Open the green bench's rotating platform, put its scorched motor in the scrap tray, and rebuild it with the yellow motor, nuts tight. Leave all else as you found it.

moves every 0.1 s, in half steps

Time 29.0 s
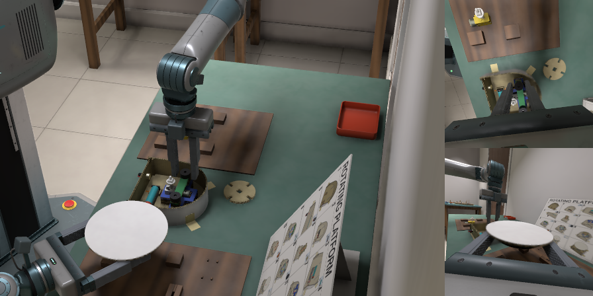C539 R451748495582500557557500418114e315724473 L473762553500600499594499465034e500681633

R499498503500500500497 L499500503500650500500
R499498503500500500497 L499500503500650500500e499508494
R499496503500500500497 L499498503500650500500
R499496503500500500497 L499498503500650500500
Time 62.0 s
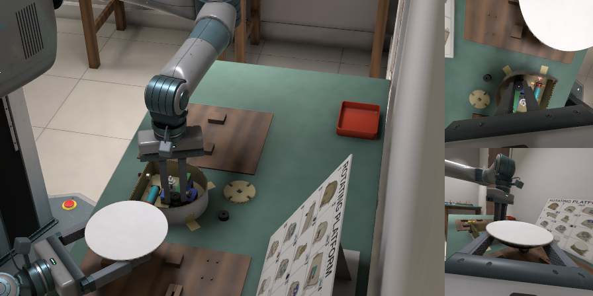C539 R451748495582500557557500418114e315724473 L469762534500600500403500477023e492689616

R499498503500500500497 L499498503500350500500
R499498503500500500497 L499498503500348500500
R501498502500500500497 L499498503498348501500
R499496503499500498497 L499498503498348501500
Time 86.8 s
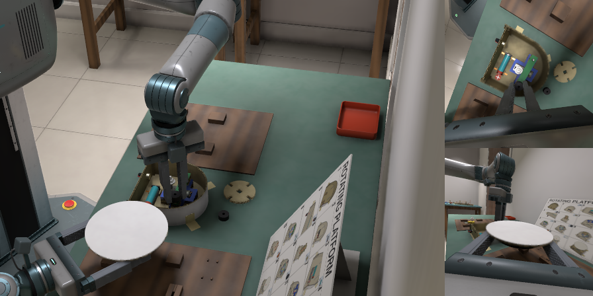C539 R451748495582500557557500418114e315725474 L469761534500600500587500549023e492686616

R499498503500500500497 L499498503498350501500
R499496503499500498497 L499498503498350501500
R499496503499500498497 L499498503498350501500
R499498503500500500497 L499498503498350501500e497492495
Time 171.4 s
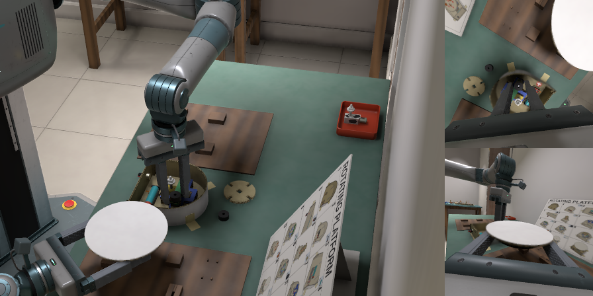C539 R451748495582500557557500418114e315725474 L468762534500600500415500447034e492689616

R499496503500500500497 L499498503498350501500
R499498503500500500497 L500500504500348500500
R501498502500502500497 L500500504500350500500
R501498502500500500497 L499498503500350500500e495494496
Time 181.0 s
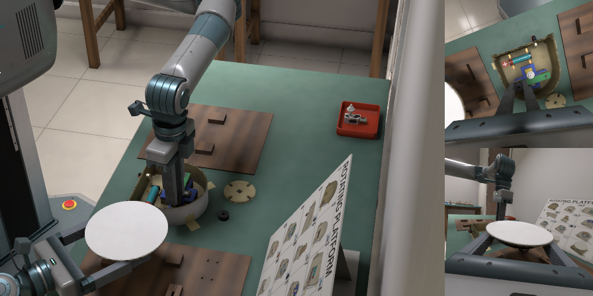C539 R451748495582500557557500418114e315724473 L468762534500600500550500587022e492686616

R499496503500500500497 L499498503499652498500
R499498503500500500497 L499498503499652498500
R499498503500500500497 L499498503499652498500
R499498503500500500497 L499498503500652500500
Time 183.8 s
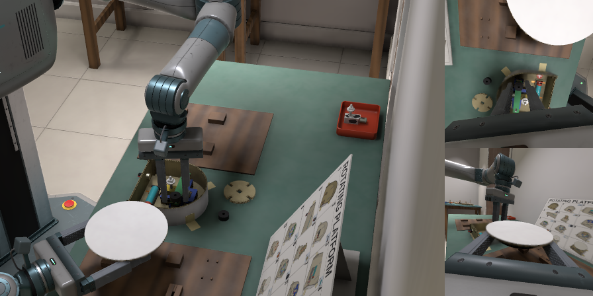C539 R451748495582500557557500418114e315724473 L468762534500600500401500489033e492690616

R500498504500500500497 L499498503500358500500
R499498503500500500497 L499498503500352500500
R499498503499500498497 L499498503500350500500
R499498503499500498497 L499498503500350500500
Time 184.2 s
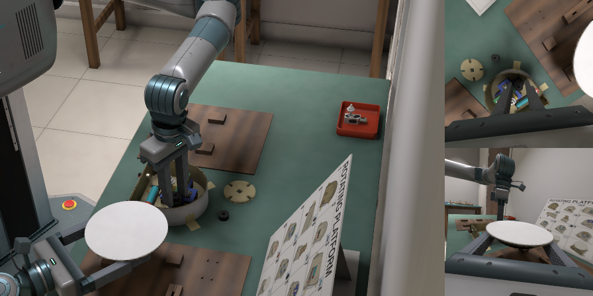C539 R451748495582500557557500418114e315724473 L468762534500600500440500420033e492688616

R499498503500500500497 L499498503500350500500
R499496503500500500497 L499498503498350501500
R499496503500500500497 L499498503498350501500
R499496503500500500497 L499498503498350501500
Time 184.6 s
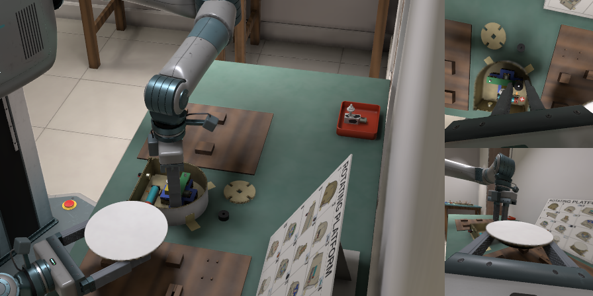C539 R451748495582500557557500418114e315724473 L468762534500600500520500402033e492688616

R500498504500500500497 L499498503498350501500
R499498503500500500497 L499498503500350500500e497496495
R499498503500500500497 L499498503500350500500
R499498503500500500497 L499498503500350500500
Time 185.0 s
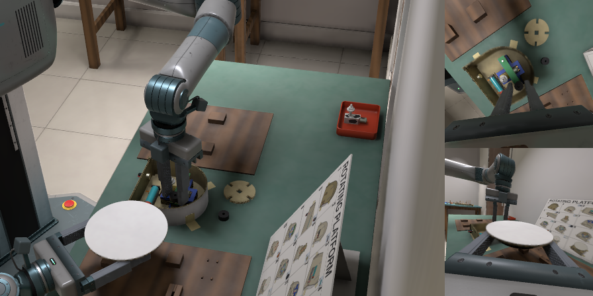C539 R451748495582500557557500418114e315724474 L468762534500600500586500449033e492687616

L499498503498350501500
R501498502500500500497 L499498503498350501500e498496496
R501496502498500501497 L499498503498348501500
R499496503498500501497 L500498504500348500500
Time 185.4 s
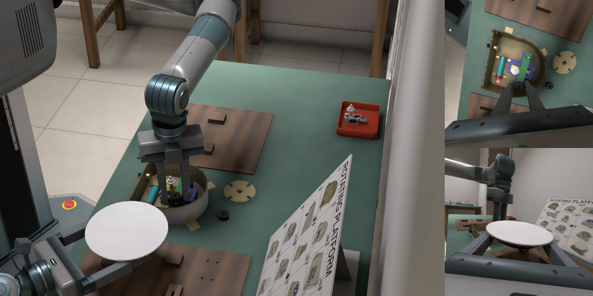C539 R451748495582500557557500418114e316724474 L468762534500600500595500530033e492687616

R499496503500500500497 L500498504500350500500
R499498503500500500497 L499496503500350500500
R499498503500500500497 L499498503500350500500
R499496503500500500497 L499498503500350500500e496494493
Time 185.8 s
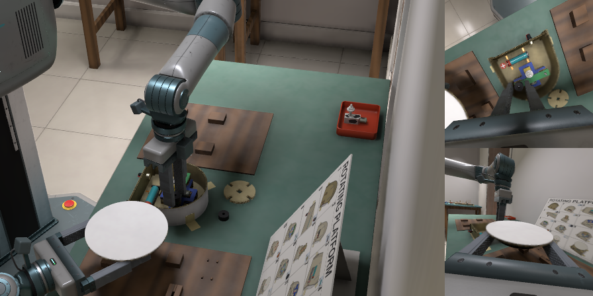C539 R451748495582500557557500418114e315724474 L468762534500600500541500591033e492686616

R499496503500500500497 L501498502500350500500
R499498503499500498497 L501496502500350500500
R499498503499500498497 L499498503500350500500
R499498503500500500497 L499498503500350500500
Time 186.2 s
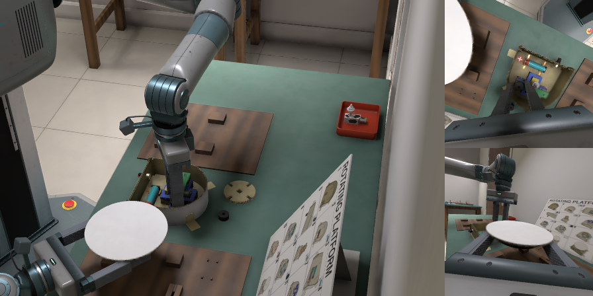C539 R451748495582500557557500418114e315724474 L469762534500600500460500591033e492685616

R499496503500500500497 L499498503500372500467e497492499
R499496503500500500497 L499498503500410500500
R499498503500500500497 L499498503500476500500
R499496503500500500497 L499498503500548500500
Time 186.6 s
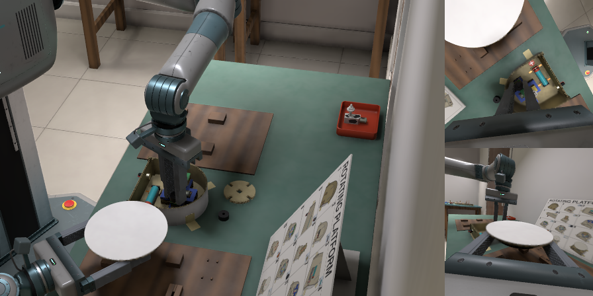C539 R451748495582500557557500418114e315724473 L468762534500600500425500566023e491683616

R500498504500500500497 L499498503500606500500
R500498504500500500497 L499498503500636500500
R499498503500500500497 L499498503500648500500
R499498503500500500497 L499498503500650500500
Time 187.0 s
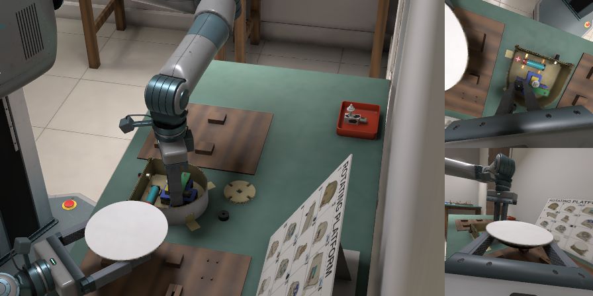C539 R451748495582500557557500418114e315724473 L469762534500600500488500599023e492685616

R499498503500500500497 L499498503500652500500
R499498503500500500497 L499498503500652500500
R499496503500500500497 L499498503500652500500
R499496503500500500497 L499498503500652500500
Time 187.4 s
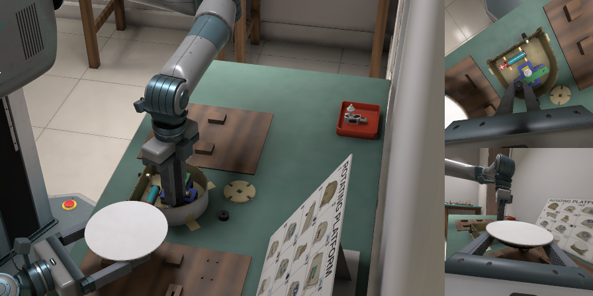C539 R451748495582500557557500418114e315725474 L468762534500600500566500575023e492686616

R499496503498500501497 L499498503500652500500e498504496
R499498503497500499497 L499498503500652500500
R499498503499500498497 L499498503500652500500
R499498503500500500497 L499498503500652500500
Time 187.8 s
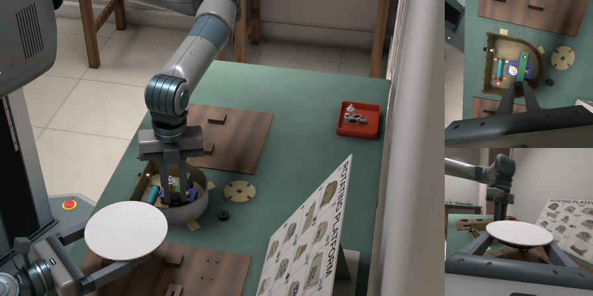C539 R451748495582500557557500418114e315724473 L468762534500600500600500500023e492687616

R501498502500500500497 L499498503500652500500
R499496503500500500497 L499498503500652500500
R499498503500500500497 L499498503500652500500
R500496504500500500497 L499498503500652500500
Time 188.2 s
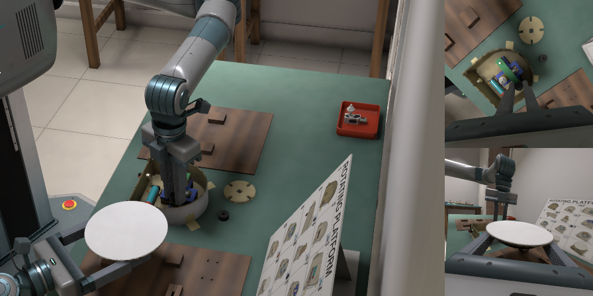C539 R451748495582500557557500418114e315724474 L468762534500600500566500425023e492688616

R499498503500500500497 L499498503500652500500
R499498503500500500497 L499498503500652500500
R499498503500500500497 L499498503500652500500e497502495
R499496503500500500497 L499498503500652500500
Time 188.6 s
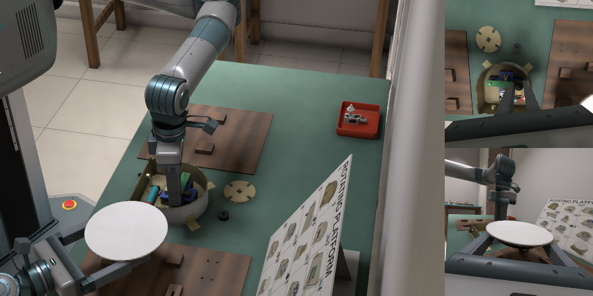C539 R451748495582500557557500418114e315725474 L468762534500600500487500401023e492689616

R499496503500500500497 L499498503500654500500
R499498503500500500497 L499498503500654500500
R499498503500500500497 L499498503500652500500
R499498503500500500497 L499498503500652500500
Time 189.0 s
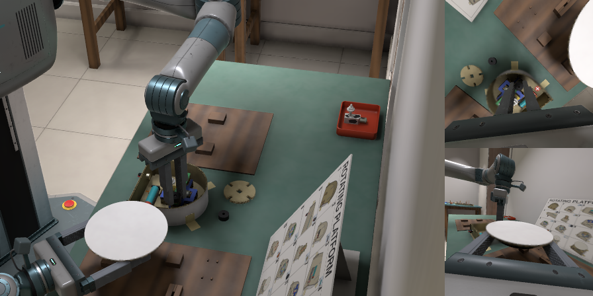C539 R451748495582500557557500418114e315724474 L468762534500600500417500444023e492689616

R499496503500500500497 L499498503500652500500
R499496503500500500497 L499498503500638500500
R499498503499500498497 L499498503500596500500
R500498504499500498497
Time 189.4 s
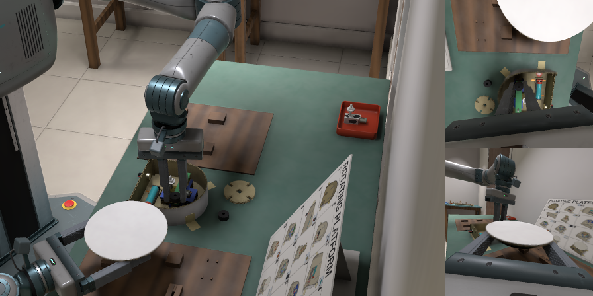C539 R451748495582500557557500418114e315724474 L468762534500600500400500510023e492690616

R502498504500500500497
R501496502500500500497
R499496503498500501497 L499498503498504501500
R499498503498500501497
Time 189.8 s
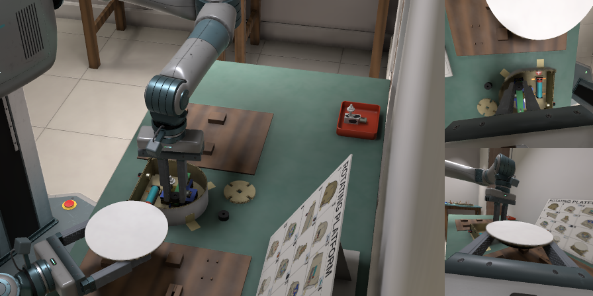C539 R451748495582500557557500418114e315725474 L468762534500600500401500515022e492690616

R499498503500500500497
R499498503500500500497 L499498503500500500511
R499498503500500500497 L499498503500472500500
R499498503500500500497 L499498503500430500500
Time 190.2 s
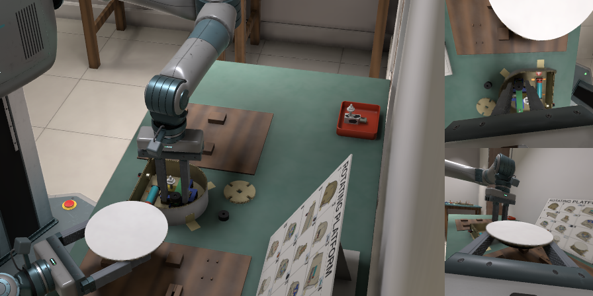C539 R451748495582500557557500418114e315725474 L468762534500600500400500508033e492690616

R499496503500500500497 L499498503500394500500e497496495
R499496503500500500497 L499498503500376500500
R499496503500500500497 L499498503500370500500
R499498503500500500497 L499498503500368500500
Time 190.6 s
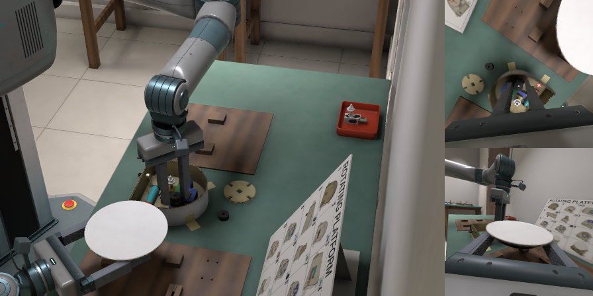C539 R451748495582500557557500418114e315724474 L468762534500600500417500444033e492689616

R499498503500500500497 L499498503498366501500
R499498503500500500497 L499498503498366501500
R499498503500500500497 L499498503500366500500
R499498503500500500497e504502498 L499498503500366500467e498494496
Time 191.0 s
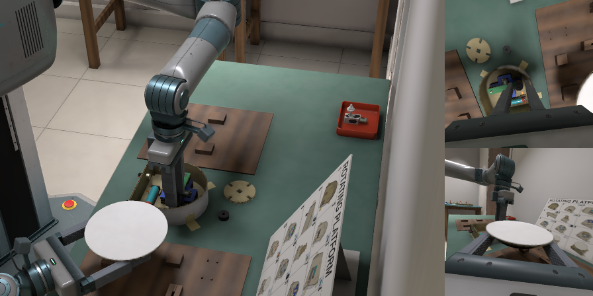C539 R451748495582500557557500418114e315724474 L468762534500600500478500403031e492689616

R501498502500500500497e505500497 L499498503500392500500
R501496502499500498497 L501498502500428500500
R499496503497500499497 L501498502500492500500
R500498504498500501497 L501498502500554500500
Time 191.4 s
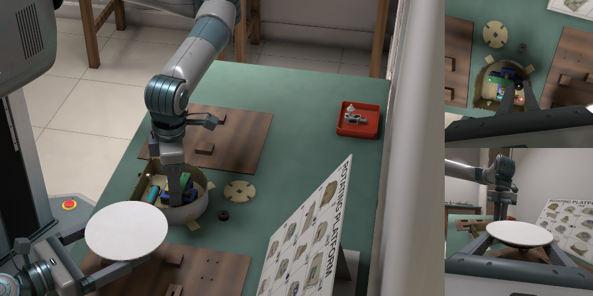C539 R451748495582500557557500418114e315724473 L468762534500600500511500401022e492688616

R499498503500500500497 L501498502500602500500
R500498504500500500497 L499498503500628500500
R499498503500500500497 L499498503500636500500
R499498503500500500497 L499498503500640500500
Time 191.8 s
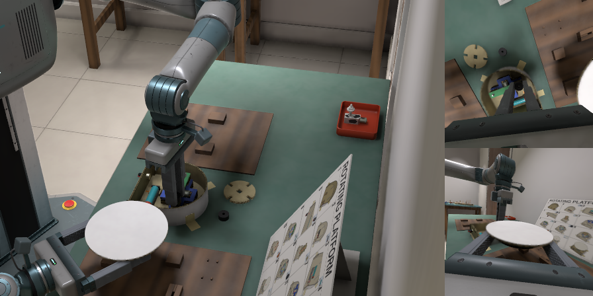C539 R451748495582500557557500418114e315724473 L468762534500600500448500415023e492689616

R499498503500500500497 L499498503498642501500
R499498503500500500497 L499498503500642500500
R499496503500500500497 L499498503499640498500
R499496503500500500497 L499498503499640498500
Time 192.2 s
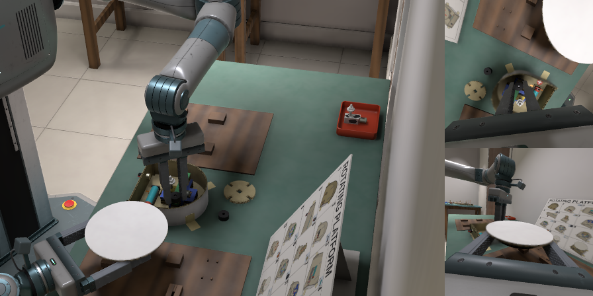C539 R451748495582500557557500418114e315724473 L468762534500600500403500476023e492690616

R499496503500500500497 L499498503500610500500
R499498503500500500497 L499498503500568500500
R499498503500500500497
R499498503500500500497
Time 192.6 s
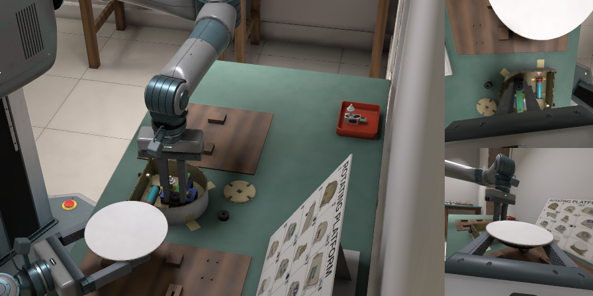C539 R451748495582500557557500418114e315724473 L468762534500600500401500513023e492690616

R500498504500500500497
R500498504500500500497
R500498504500500500497 L499498503500502500511
R499496503500500500497
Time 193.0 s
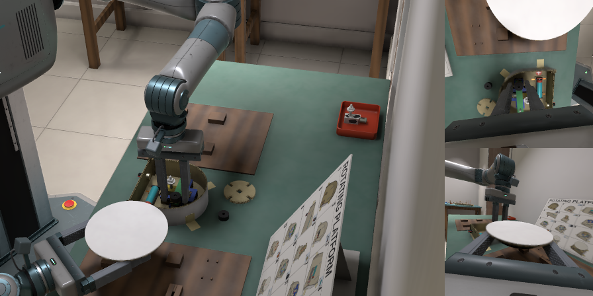C539 R451748495582500557557500418114e315724473 L468762534500600500401500514034e492690616

R499496503500500500497
R499496503498500501497
R499498503497500499497
R499498503499500498497
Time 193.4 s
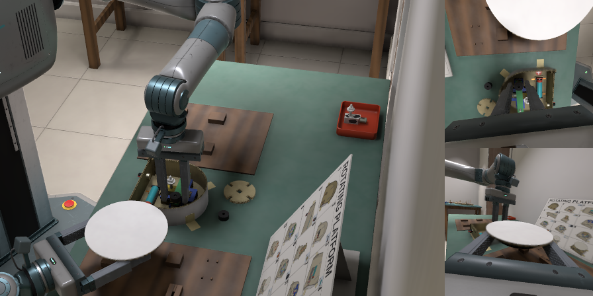C539 R451748495582500557557500418114e315724473 L468762534500600500401500515034e492690616

R499498503500500500497
R499498503500500500497
R499498503500500500497
R499498503500500500497
R501496502500500500497
R501496502500500500497 L499494503498492501500
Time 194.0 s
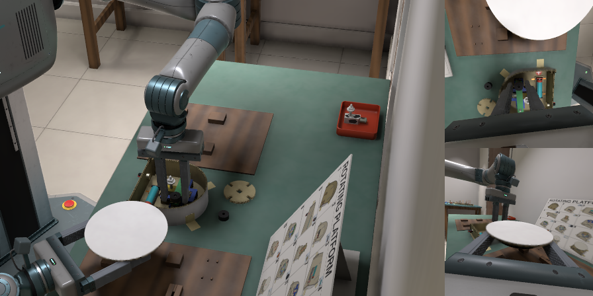C539 R451748495582500557557500418114e315724473 L468762534500600500401500515034e492690616

R499496503500500500497 L499490503498480501500
R499498503500500500497 L499480503498452501500
R499498503500500500497 L499470503500420500500e497480495
R499498503500500500497 L501462502500394500500e495472496
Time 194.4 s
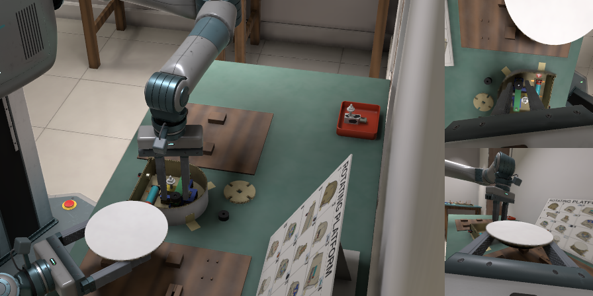C539 R451748495582500557557500418114e315724473 L468760534500600500400500493034e492689616

R499498503500500500497 L503460501500378500500
R499500503500500500497 L510466501500370500500
R499496503500500500497 L523472501500366500500
R500496504499500498497 L534482499500364500500
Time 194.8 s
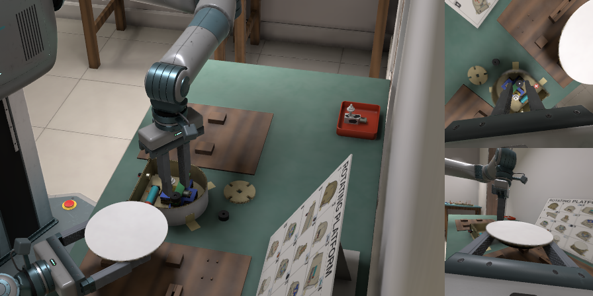C539 R451748495582500557557500418114e315725473 L470755534500600500428500430034e492684616

R500496504498500501497 L546490500500364500500
R499496503498500501497 L551494497500366500500
R499496503500500500497 L555496497498366501500
R499498503500500500497 L557498496498366501500
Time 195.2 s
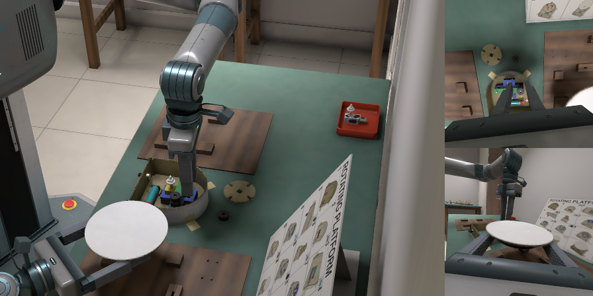C539 R451748495582500557557500418114e315724473 L478753533500600500496500400034e492683617

R499498503500500500497 L555498497500364500500
R501498502500500500497 L555498497500364500500
R499498503500500500497 L554498495500366500500e495492491
R499498503499500498497 L553502496499372498500e496496493
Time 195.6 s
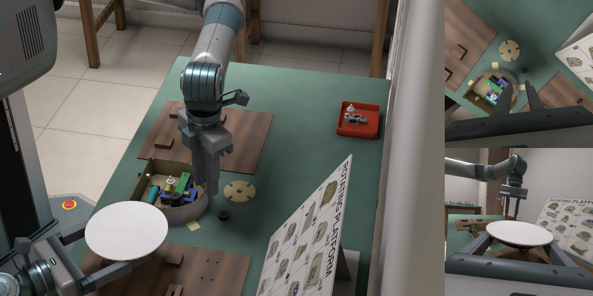C539 R451748495582500557557500418114e315724473 L487754532499600500566501425034e492683617

R499496503499500498497 L548510496499382498500
R499498503500500500497 L537528498499408498500
R499498503500500500497 L525546500499438498500
R499498503500500500497 L514552501500466500500
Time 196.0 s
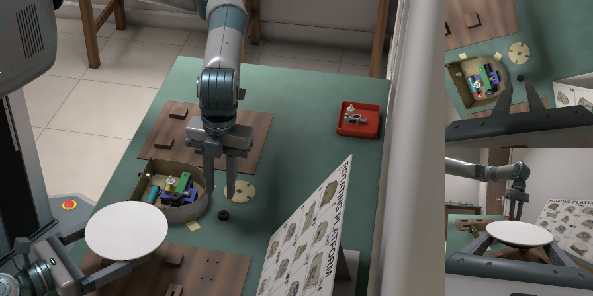C539 R451748495582500557557500418114e315724473 L493757531500600500596500471034e492684616

R499498503500500500497 L505544502
R499496503500500500497 L501528502
R499496503500500500497 L499514503
R499496503500500500497
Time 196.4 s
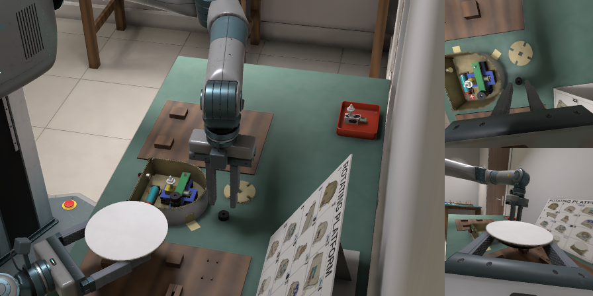C539 R451748495582500557557500418114e315724473 L494763531500600500598500478034e492687616

R499498503500500500497
R499498503500500500497
R499498503500500500497
R499498503500500500497
R499496503500500500497
R499498503500500500497
R500498504498500501497
R500498504498500501497
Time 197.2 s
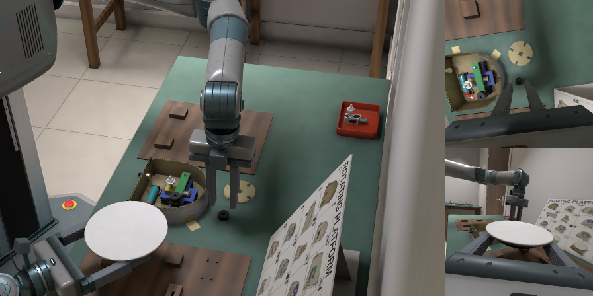C539 R451748495582500557557500418114e315724473 L494764531500600500597500478034e492688616

R499496503500500500497
R499496503500500500497 L499500503
R499496503500500500497 L499510503
R499498503499500498497 L499524503
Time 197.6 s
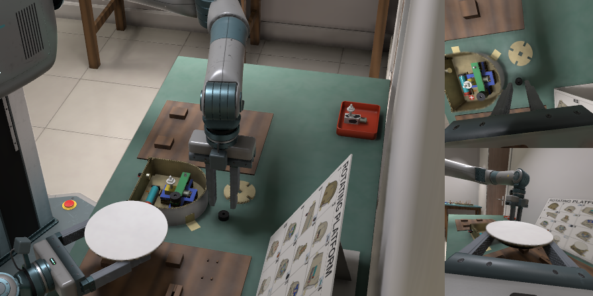C539 R451748495582500557557500418114e315724473 L494764531500600500598500478034e492688616

R501498502499500498497 L499544503
R501498502500500500497 L499552503
R501498502500500500497 L499544503
R499498503500500500497 L499528503
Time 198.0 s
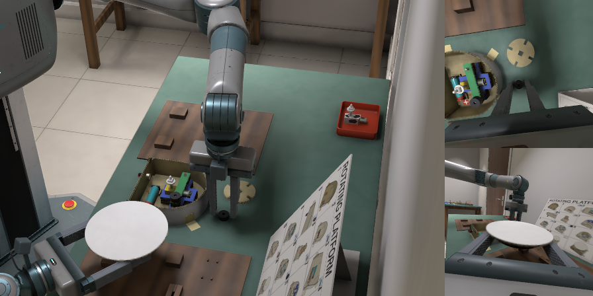C539 R451748495582500557557500418114e315724473 L494772531500600500597500478034e492692616

R497498504500500500497
R499496503500500500497
R499496503500500500497 L499500503
R499496503500500500497 L499500503499500498466
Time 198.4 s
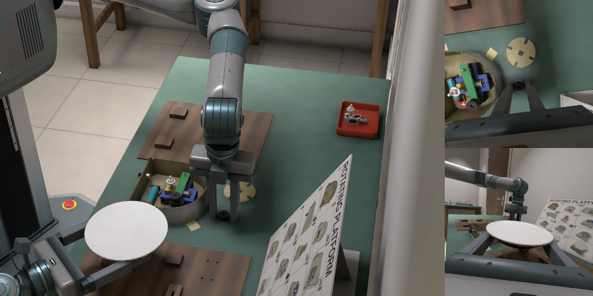C539 R451748495582500557557500418114e315724473 L494773531500600500597500478034e492693616

R500498504500500500497
R499498503500500500497 L499498503
R499498503500500500497
R499498503500500500497
R499498503500500500497
R499496503498500501497
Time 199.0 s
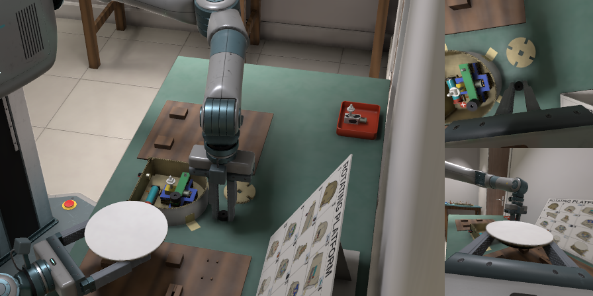C539 R451748495582500557557500418114e315724474 L494773531500600500597500478023e492693616

R499496503498500501497
R499496503500500500497
R499498503500500500497
R499498503500500500497
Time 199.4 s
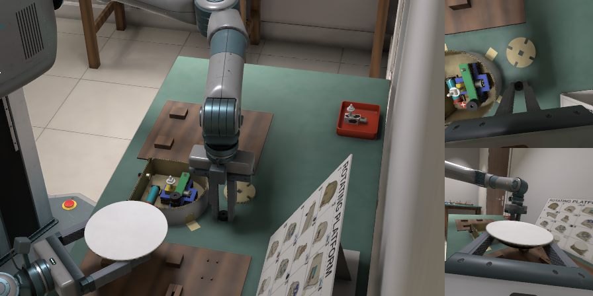C539 R451748495582500557557500418114e315724473 L494773531500600500597500478023e492693616

R501498502499500498497 L499494503498498501500
R502498504499500498497 L499488503498494501500
R500498504500500500497 L499472503500474500500
R499496503500500500497 L499452503500448500500
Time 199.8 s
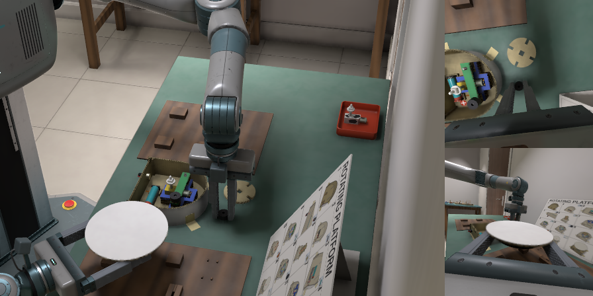C539 R451748495582500557557500418114e315725474 L494772531500600500598500482023e492692616

R499496503500500500497 L499436503500416500500
R499496503500500500497 L499424503500392500500
R499498503500500500497 L495422507500376500500
R499498503500500500497 L489428513500368500500
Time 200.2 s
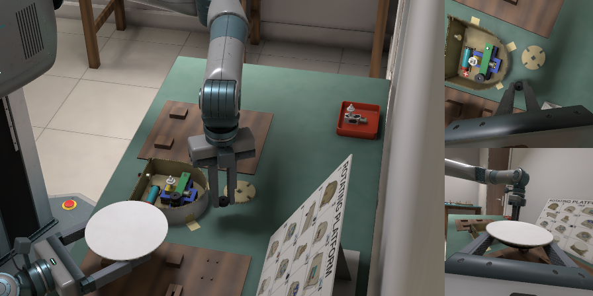C539 R451748495582500557557500418114e315724473 L494761531500600500594500534023e492686617

R499498503500500500497 L474444528500370500500e507456521
R499498503500500500497 L461466545500374500500e514464533
R499498503500500500497 L450482558498378501500e520468544
R499498503500500500497 L440492565499380503500e521478546
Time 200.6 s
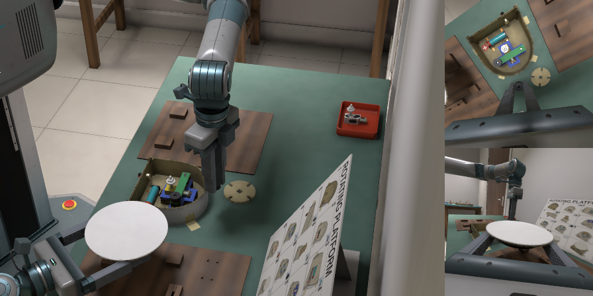C539 R451748495582500557557500418114e315725474 L489754536501600500549500587023e494679622

R499496503498500501497 L438496569499382503500
R499496503498500501497 L434498571501380502500
R499498503500500500497 L436500570501378502500
R499498503500500500497 L444506560501378502500
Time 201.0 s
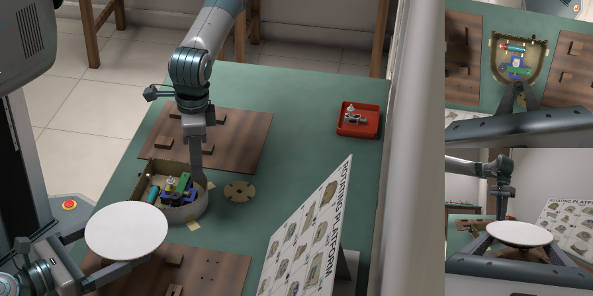C539 R451748495582500557557500418114e315724473 L479754547501600499484501599023e497675630

R499498503500500500497 L458516548501380502500
R501496502500500500497 L474518531501400502500
R501498502500500500497 L486516517501426502500
R499498503500500500497 L493510508501456502500
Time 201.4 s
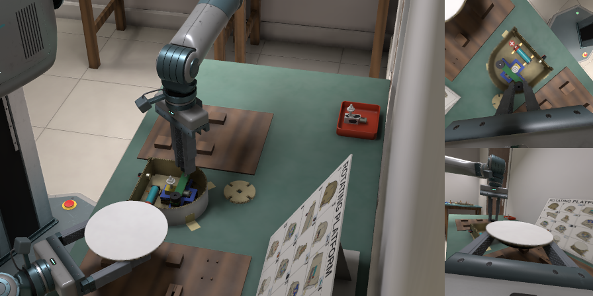C539 R451748495582500557557500418114e315724473 L473757553501600500432500574023e499674633

R499498503499500498497
R499498503499500498497
R499496503500500500497 L499498503
R499496503500500500497
